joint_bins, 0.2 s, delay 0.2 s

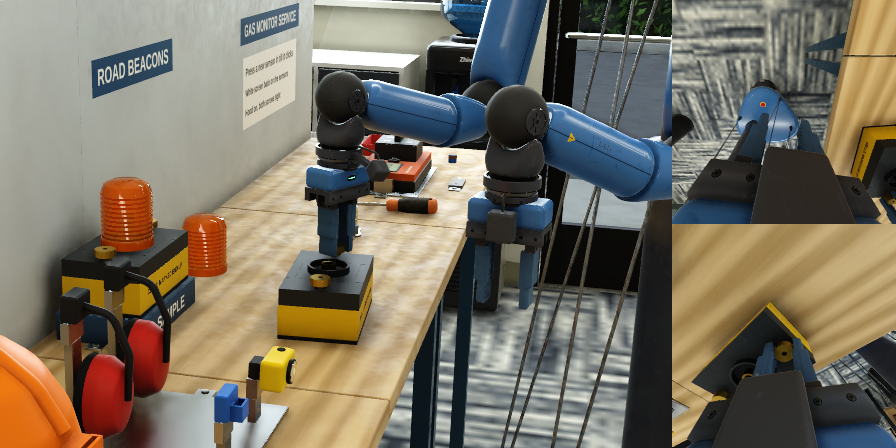R joints -19 9 96 0 -105 79, 468 -86 942, 0 0 -100, -87 -49 0, 26. L joints 9 -6 119 0 -113 36, 379 264 972, -1 0 -100, 71 -71 0, 43. Torso joints 807. Base. Camera 1061 1412 1426, -35 -90 -27, -93 36 3

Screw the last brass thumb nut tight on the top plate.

128 129 127 128 128 208 0 128 128 128 128 128 128 116 128 128 128 128
